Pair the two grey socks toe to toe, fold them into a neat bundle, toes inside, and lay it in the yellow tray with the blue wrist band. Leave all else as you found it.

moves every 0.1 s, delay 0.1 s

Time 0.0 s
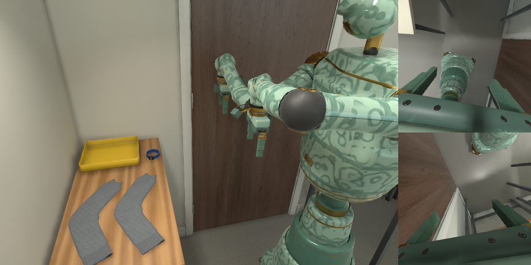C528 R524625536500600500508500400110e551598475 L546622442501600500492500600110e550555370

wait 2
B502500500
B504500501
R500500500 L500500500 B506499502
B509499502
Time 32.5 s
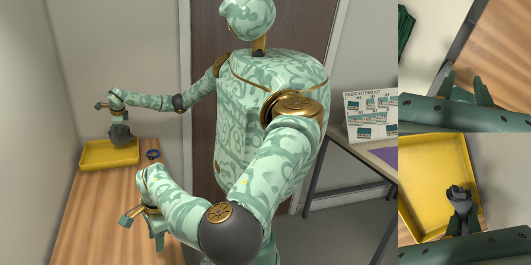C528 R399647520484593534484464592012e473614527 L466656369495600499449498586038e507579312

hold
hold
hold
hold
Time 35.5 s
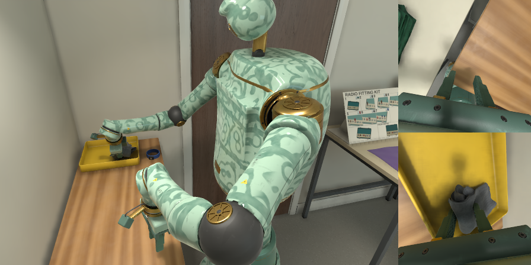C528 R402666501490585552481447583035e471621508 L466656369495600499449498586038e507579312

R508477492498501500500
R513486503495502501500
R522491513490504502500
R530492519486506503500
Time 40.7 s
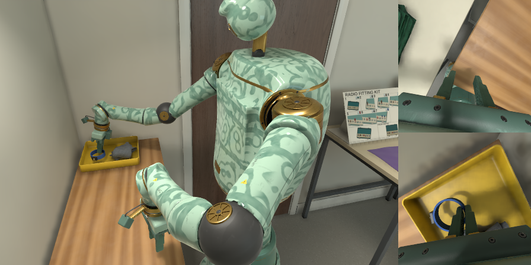C528 R376669504477597500503500600005e462612495 L466656369495600499449498586038e507579312

R501515498
R501509499
hold
hold
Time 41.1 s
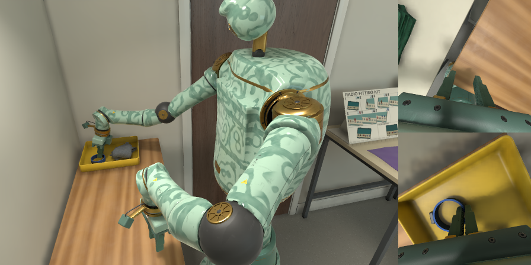C528 R376674504476597500503500600005e461611494 L466656369495600499449498586038e507579312

R500501500500500500521
hold
hold
R501499500
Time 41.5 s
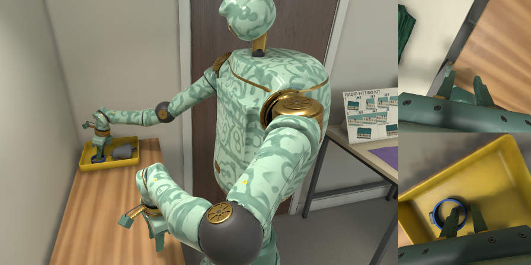C528 R376675504476597500503500600026e461611494 L466656369495600499449498586038e507579312

R501498500
R502490500
R504480500
R510468502
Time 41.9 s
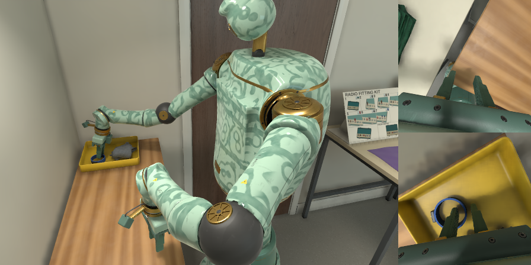C528 R377672504476597500503500600026e461612494 L466656369495600499449498586038e507579312

R517459504
R525457505
R531461506
R528471506
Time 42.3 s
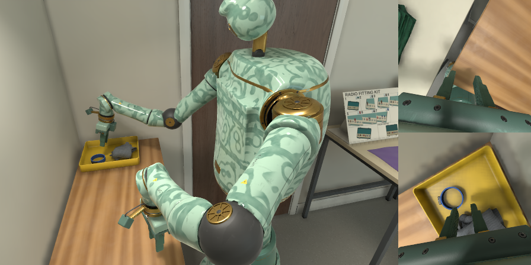C528 R385655505475597501503500600026e467619495 L466656369495600499449498586038e507579312

R519481504500500499500e509507517
R510490502
hold
hold
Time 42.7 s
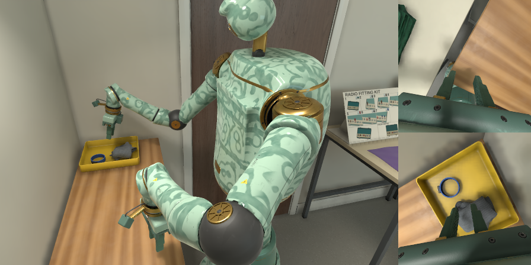C528 R392648507475597501503500600026e472623501 L466656369495600499449498586038e507579312

hold
hold
hold
hold
